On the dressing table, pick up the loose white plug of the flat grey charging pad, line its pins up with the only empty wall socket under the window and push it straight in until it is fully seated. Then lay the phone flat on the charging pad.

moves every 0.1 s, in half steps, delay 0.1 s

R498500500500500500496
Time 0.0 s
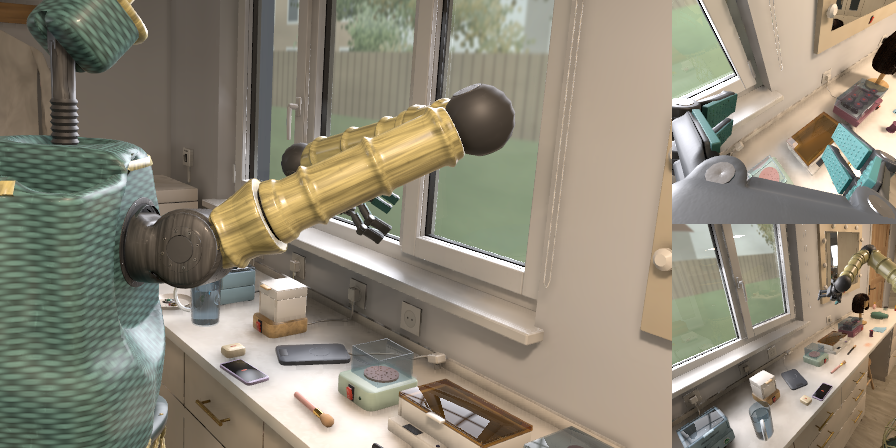C513 R535583626586551502481535408112e560520537

R503512509502502502500
R511532522507504507487
R521554536512506514500e518536515
R527572547513506518492e524548518
R530580553517506521500e519552521
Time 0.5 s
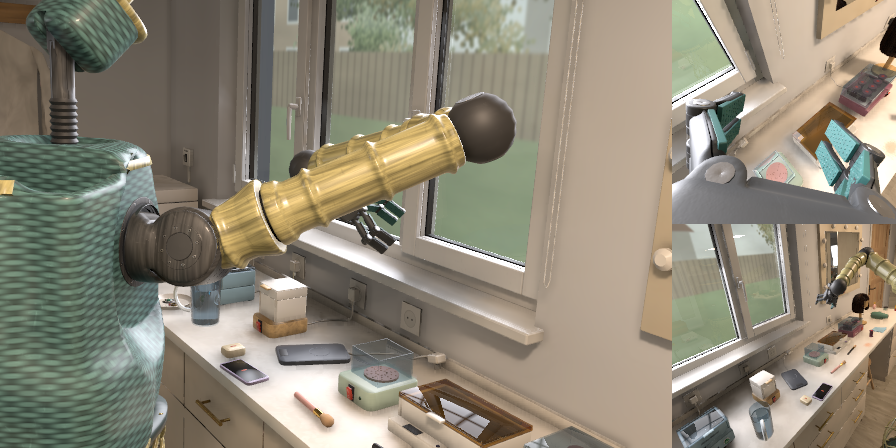C513 R538591632582557502475539412096e562523540

R528582555517508521493e519550519
R528580555517508521500e517548519
R528582557519508521492e518546515
R528584555519508521500e516544515
R528584555519506521496e514544512
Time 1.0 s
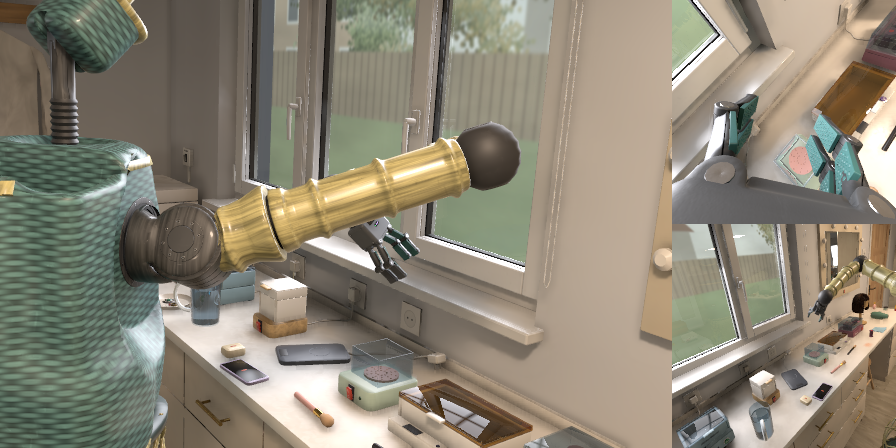C513 R546615647570572505459546421075e567535546

R528582555519506521500e512542512
R526582555519508521500e510536516
R526582555519508521500e507532519
R526584555521506521500e508536515
R526584555521506521500e505534521
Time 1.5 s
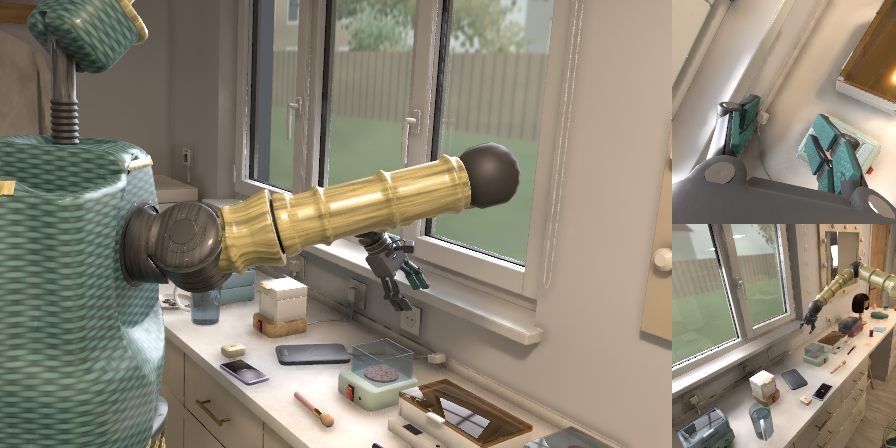C513 R555641663554583514442549435070e570546554

R526582555519508521500e504530525
R524582554519508521500e504532527
R524582554519508521500e502530529
R525574550516506517500e499524532
R524562544511502510500
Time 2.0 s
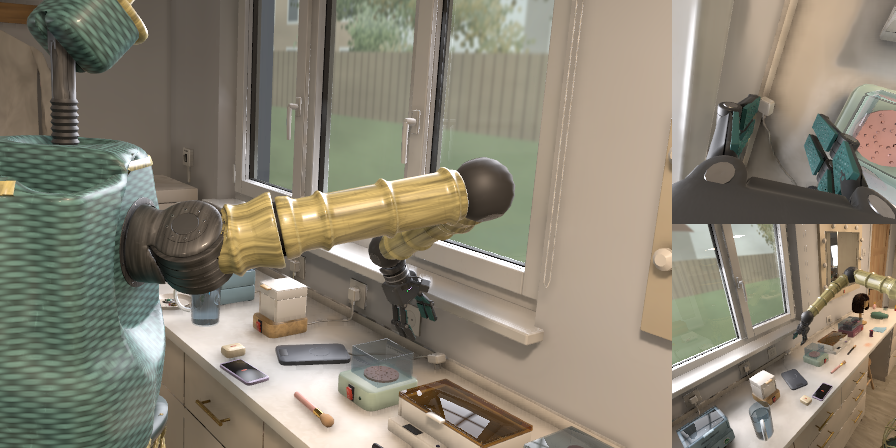C513 R563664678539589523428546448070e570553564

R520550539507500505500
R517542535
R518538531
R518534529
R515526524
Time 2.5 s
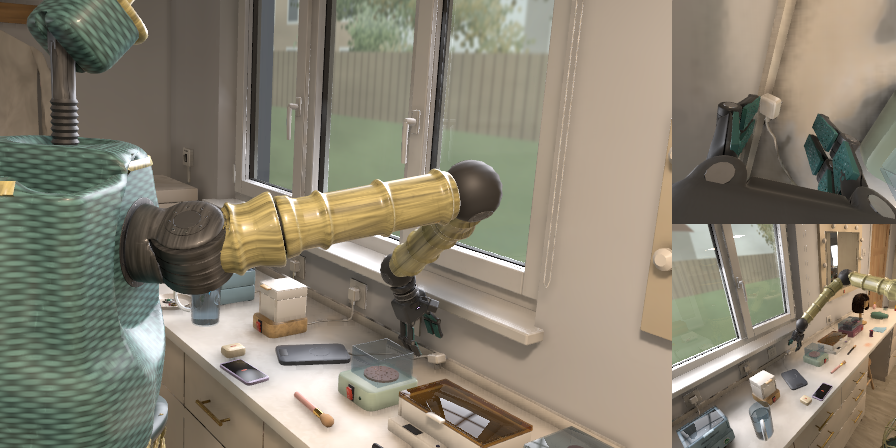C513 R568676686537589526427545449070e567555574

R510516516
R505508507
hold
hold
hold
hold
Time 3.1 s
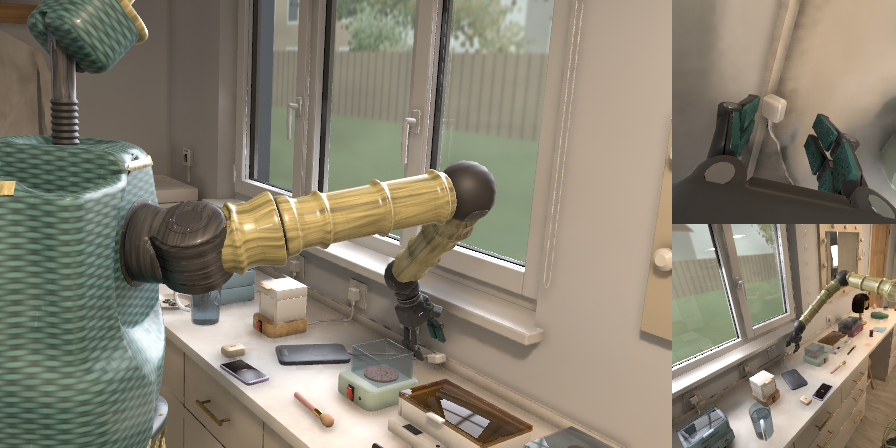C513 R570679689537589526427546449070e566556579

hold
R496496499
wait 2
R500500500500500500484
R505506505
R511514510e498512512
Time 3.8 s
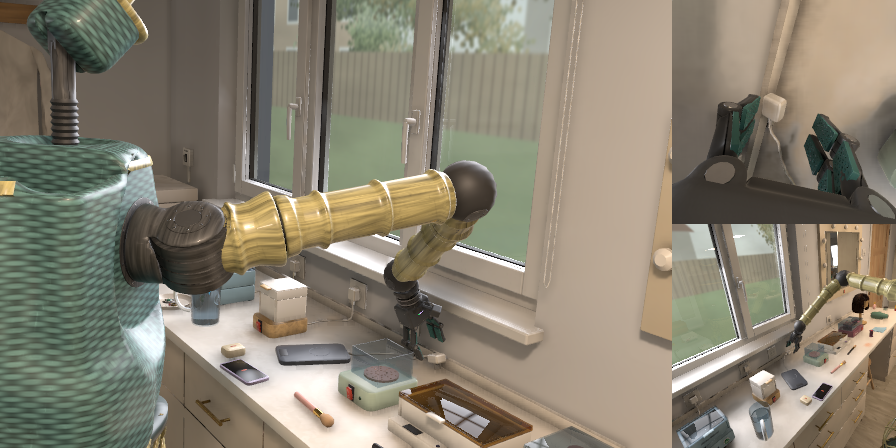C513 R570679689537589526427546449064e566556580

R516522515
R522526517
R520522515
R516518513
R511516508500500500500
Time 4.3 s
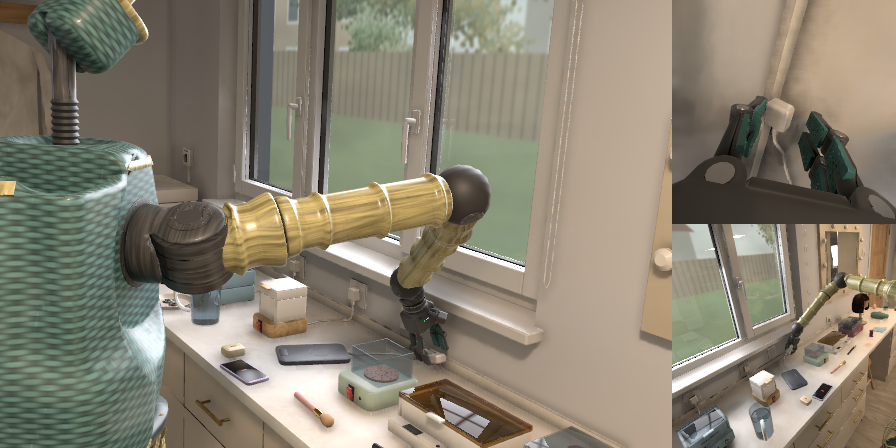C513 R576685694537589526427545449054e564559585

R507518507
R505516505
R502514502
R500510500
R498506498
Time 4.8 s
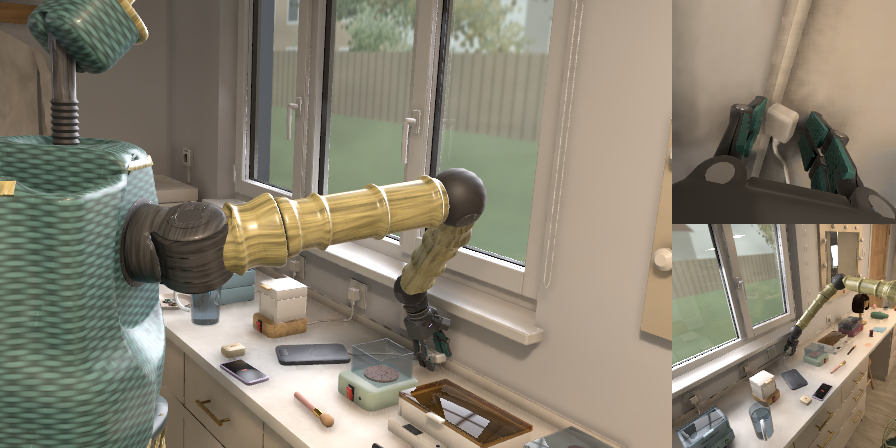C513 R577690695537589526427545449054e563561588

R491502493497502504500
R484500487497504510500
R480496483496506514500e509504479
R479494477493508517497
R480494471493510519500
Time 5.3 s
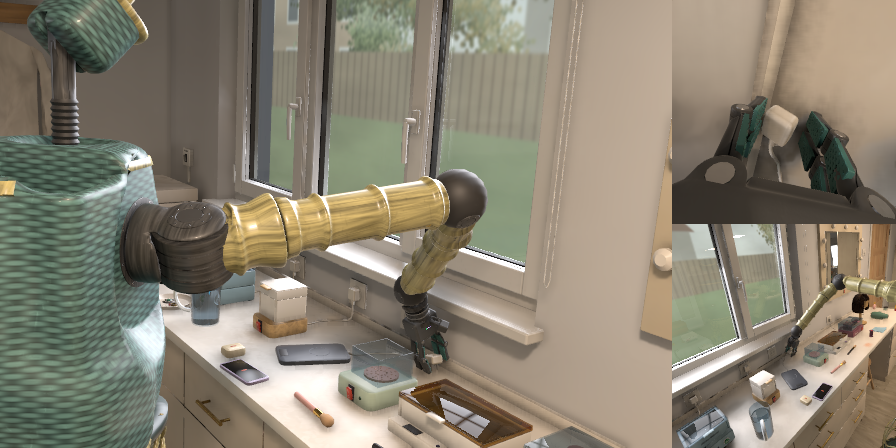C513 R575691693532592523423540450054e564561586

R480492473493512521495
R480492471492512525500
R482492469494510525500
R486494474495510521500
R487494478495508517500
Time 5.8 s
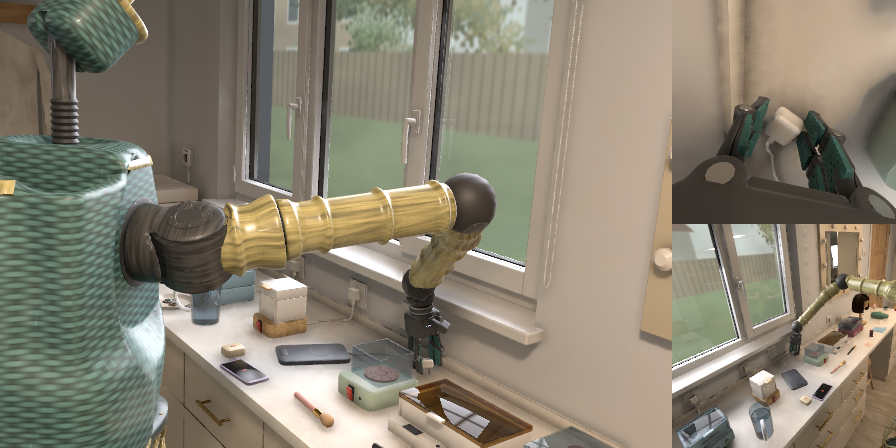C513 R570689684514598514412519457049e567562578

R490496484496504512500
R494498489499504508500
R495496495499502504500
hold
hold
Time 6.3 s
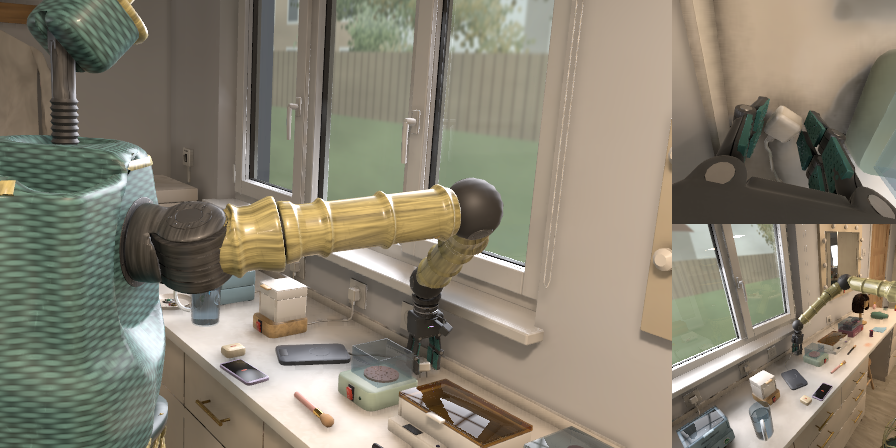C513 R568688680504599511408508461049e569563574

hold
R499498504502514500500
R499496506502528500500e500502500
R497496506502532500500
R495498503504532501500
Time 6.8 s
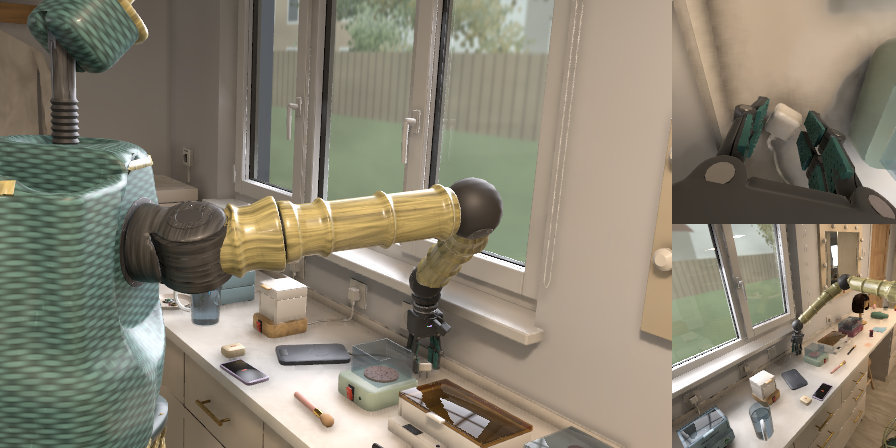C513 R568688681506599512404509474049e569564575

R497498504502526498500
R497496504502518500473
hold
R500498498500502500500
hold
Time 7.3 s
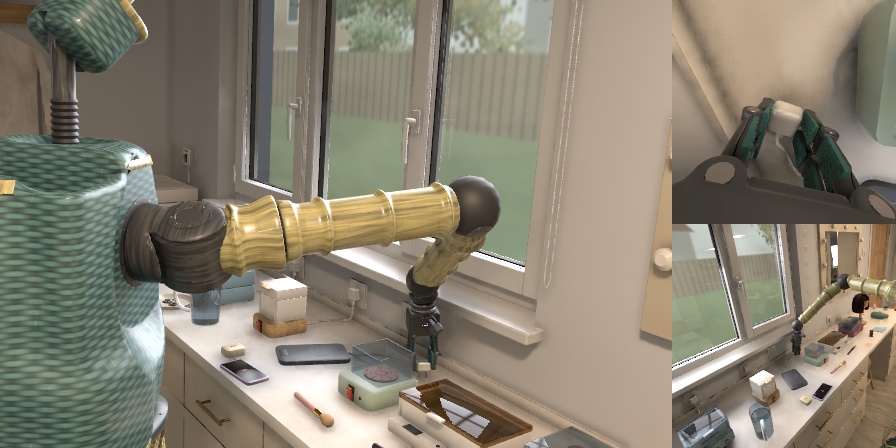C513 R568688682508599512401509492036e568563576

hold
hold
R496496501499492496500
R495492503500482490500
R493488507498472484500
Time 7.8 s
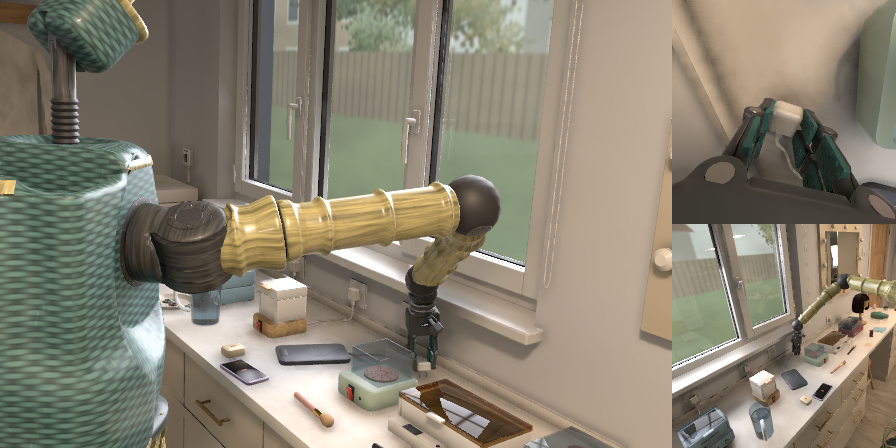C513 R567687682509599512401511487036e568562576

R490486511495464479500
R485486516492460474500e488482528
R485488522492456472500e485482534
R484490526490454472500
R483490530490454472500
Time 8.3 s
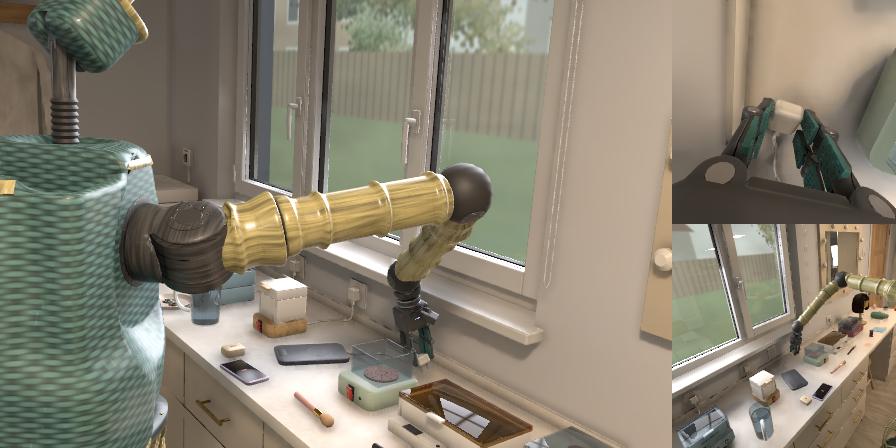C513 R565684687528595514421531448038e564556585

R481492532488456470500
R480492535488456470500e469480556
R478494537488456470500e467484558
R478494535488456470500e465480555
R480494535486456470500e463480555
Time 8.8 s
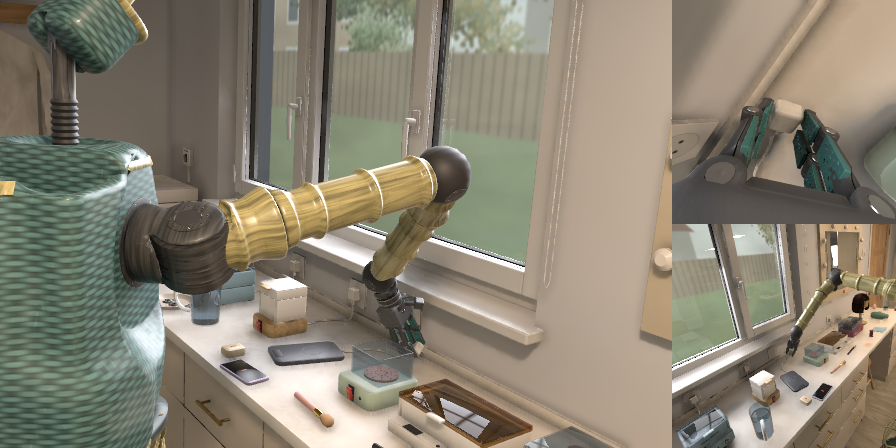C513 R560682697547586520460541418038e555550600

R480494537487458468500e464486553
R478494537489458466500
R478494535489458466500
R478492535489460466500
R478492535489460466500e460494549
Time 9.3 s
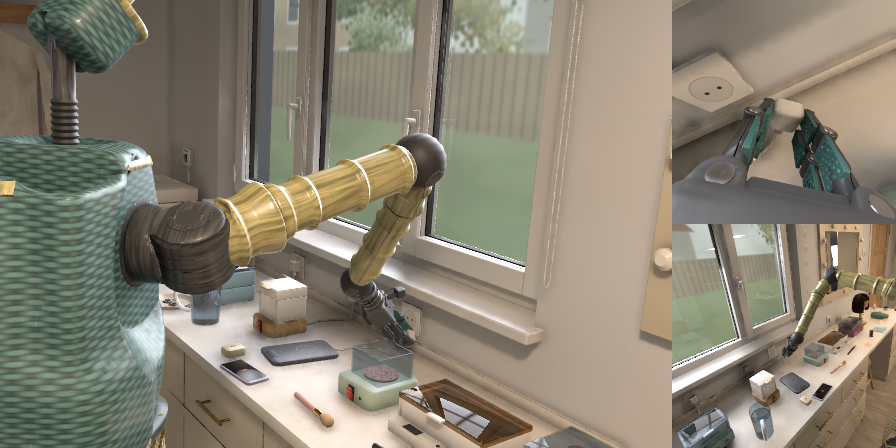C513 R555680707562571533509536407035e544546615

R479494533489460464500e461496547
R481496532490462462500e459498546
R481496530490466462500e456502548
R482494528491470464500e457502544
R484492526493474469500e462504539
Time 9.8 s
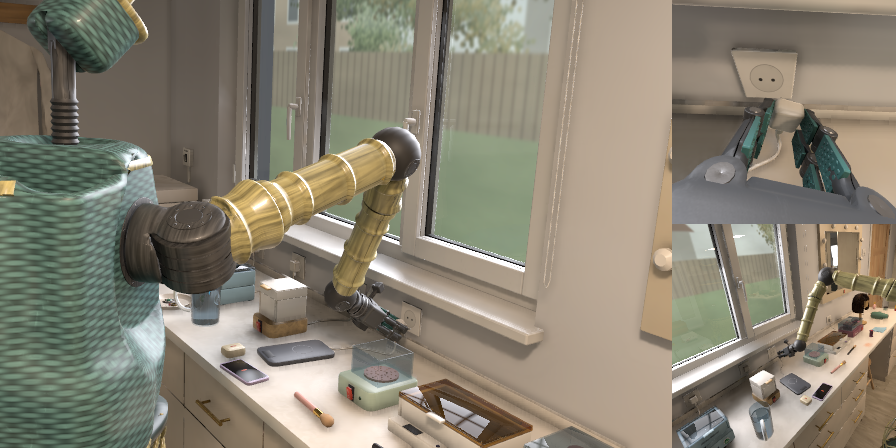C513 R550678716570551550550516415035e532545628

R487494522494480473500
R489494517497486477500
R492496511498490484500
R495498507498492490500
R497498504499496494500
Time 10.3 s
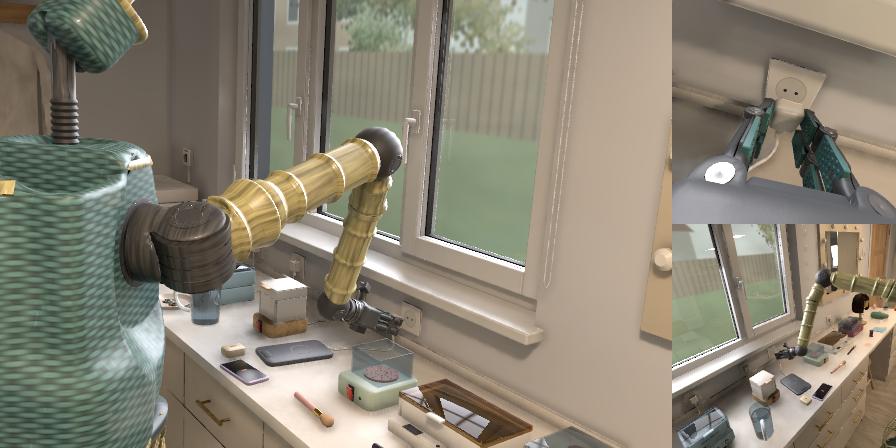C513 R548677720571540558562503422035e526546634

hold
hold
R500500502
R507500505496508501500
R517500511489516504500
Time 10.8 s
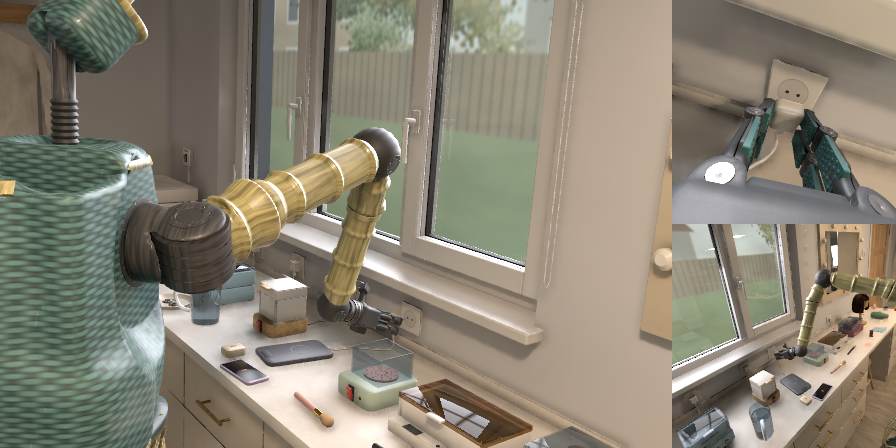C513 R549677721572540556561501421035e524546636

R520498517489516506500
R519496519491512505500
R520496517496508501500
R518496515
R516498513
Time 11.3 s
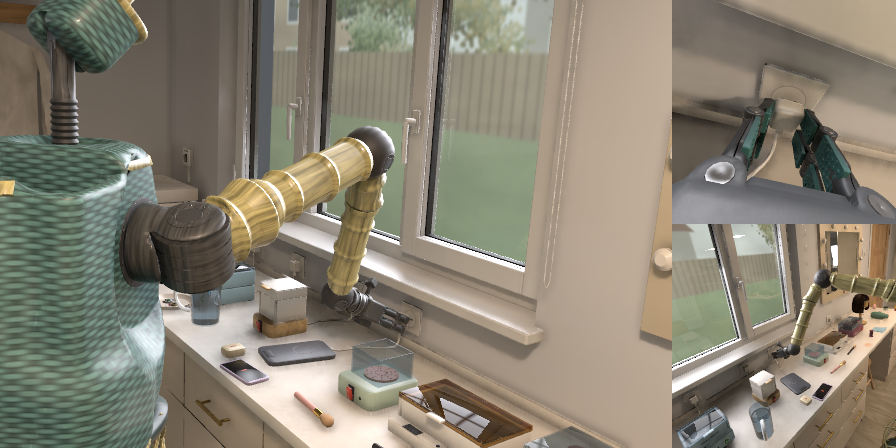C513 R554677725576547546553498415035e521546638

R516496513
R516496513
R516496515
R520496515
R523496520
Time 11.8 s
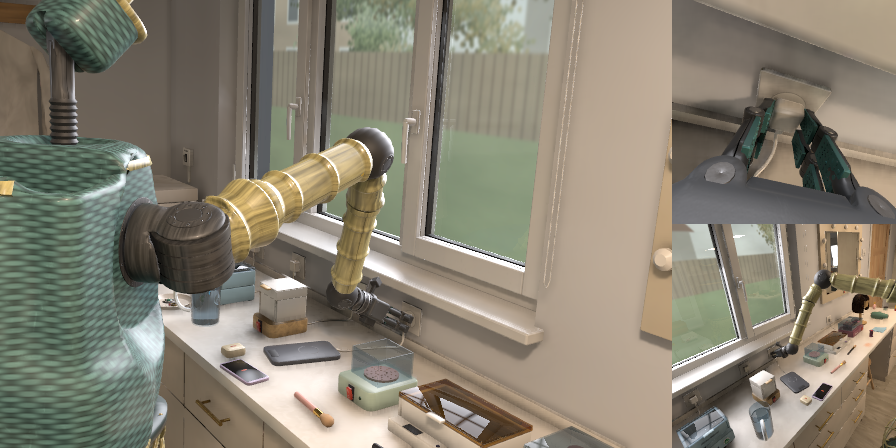C513 R557677727576547545552497415035e521547638

R525496520
R525496520
R529496523
R529496525
R531496525
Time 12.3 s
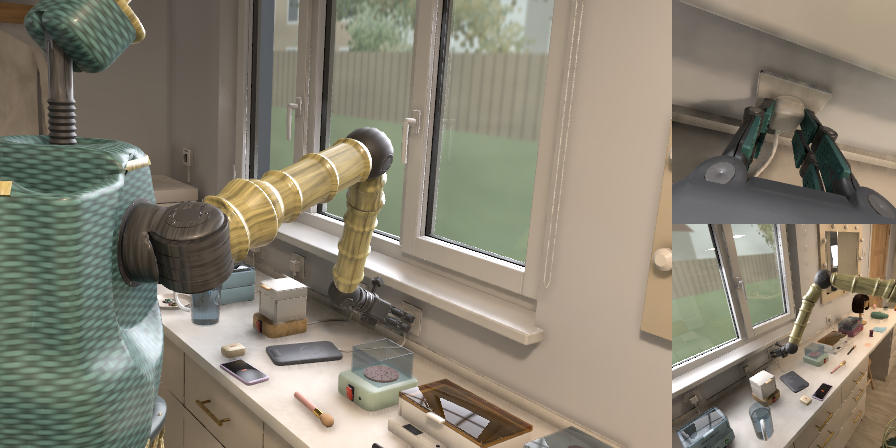C513 R557677727575548546553497415035e522547638

hold
R533496525
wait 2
R516498515502500498500
R503498505500500498515
R500498502
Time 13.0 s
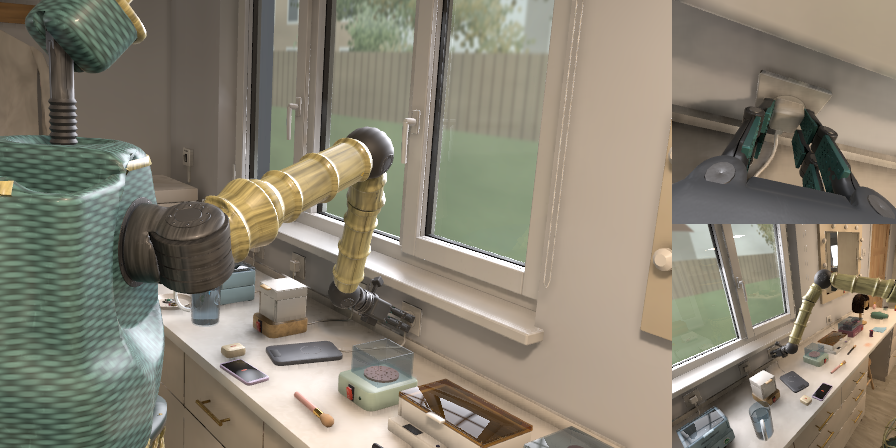C513 R558677727575548546553497415036e521546638

hold
R498498500500500500500
R498498500
hold
hold
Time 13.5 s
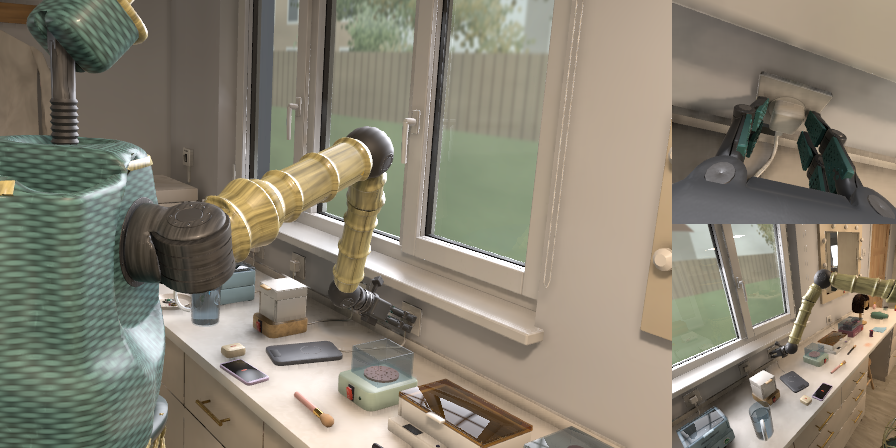C513 R558677727575548546553497415050e521546638

R480496487
R458492473498498500506e499480494
R441486461490492502500e498462488
R430484453477484507511e492444485
R418486451468474509500e484434483
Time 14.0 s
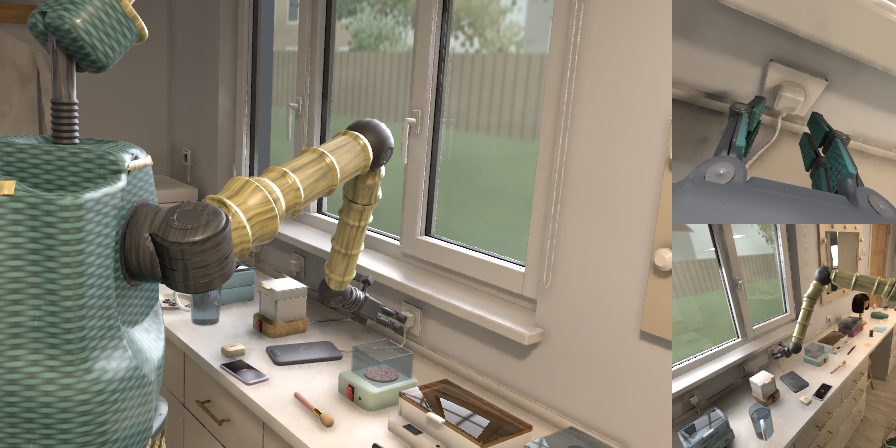C513 R546675720571553546559492420064e520538636

R410492450462468510505e478432485
R406500453460466510500e475440488
R406504455462464510504
R405510457464462511500
R403512457468460511504
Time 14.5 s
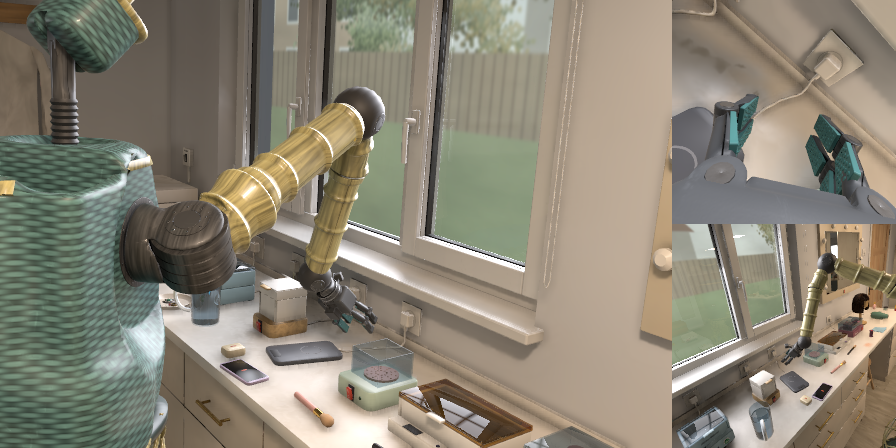C513 R521675707550575544583475450074e512522634

R401512457472460512500e465464501
R401512457474462510504e465470503
R401510457476462511500e463472506
R401508457478462511504e463474506
R401506457482464509500e467478505
